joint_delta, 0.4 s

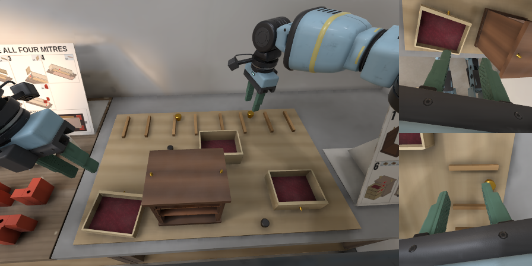R joints 123 22 -110 57 107 -81 -69, 640 -202 123, -5 2 -100, 98 20 -4, 45. L joints 127 67 -91 132 -71 76 -116, 368 211 213, -1 -34 -94, -1 -94 34, 40. Torso joints 418. Base. Head -3 50. Camera 185 -4 520, 64 -3 -77, -5 -100 0

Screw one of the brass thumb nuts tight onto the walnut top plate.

R423447518316457521218500 E500500
